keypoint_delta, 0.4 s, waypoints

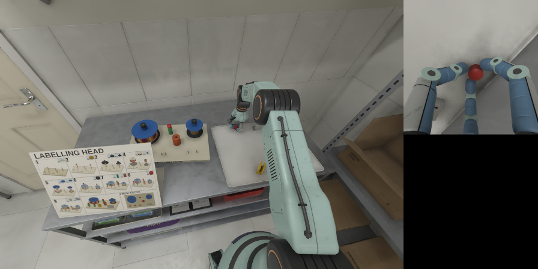R 214 705 655, 0 100 0, -20 0 98, 25, tips 0 -14 146, 22 12 147, -20 12 146. Base. Head -12 50. Camera 1564, 0 76 65, 100 0 0

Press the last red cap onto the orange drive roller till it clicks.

R499499502502501493500501507t500490500i499500500m499501501 B500500500
